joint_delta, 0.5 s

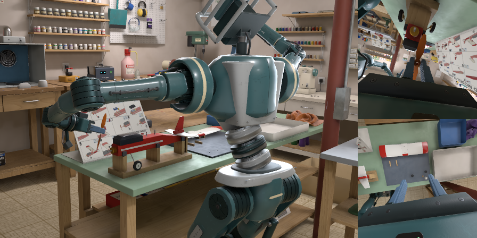R joints 121 61 -82 83 -91 110 5, 484 -413 460, 34 -8 -94, 25 -95 17, 56. L joints 68 87 -90 87 -17 73 -102, 399 366 188, 17 -91 -37, 97 21 -7, 17. Torso joints 392. Base. Camera -919 940 517, 80 -57 -19, -58 -81 2

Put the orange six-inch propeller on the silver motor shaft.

R500501500501500500500500 L356348385262783677157484 B500500500
